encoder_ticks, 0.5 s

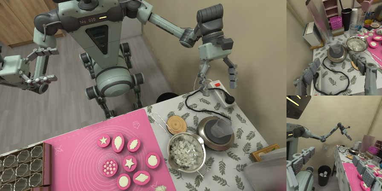R joints 21 35 23 125 -56 87 -25, 393 -168 262, 10 99 -7, 99 -10 -4, 116. L joints 56 47 -16 105 -131 95 19, 672 351 216, 76 -3 -65, -4 -100 -1, 95. Torso joints 233. Camera 833 21 626, -48 15 -86, 33 94 -2
2289,2447,2310,3475,1410,3035,1767,116,2685,2585,1869,3240,555,3124,2269,95,233

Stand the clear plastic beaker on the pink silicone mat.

2286,2445,2311,3475,1410,3037,1764,116,2717,2525,1808,3131,511,3093,2246,95,234
